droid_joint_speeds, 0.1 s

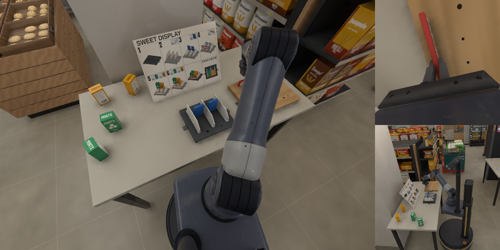R joints 23 56 58 -18 55 60, 612 -301 897, 8 -31 -95, -96 -27 1, 11. Torso joints 494. Base. Head -9 58. Camera 9 142 1505, 51 -8 -85, -16 -99 0

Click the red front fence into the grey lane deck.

[0.01, -0.20, -0.09, 0.06, 0.27, -0.12, 1.00, 0.001, 0.000, 0.000, 0.00, 0.00, 0.00]
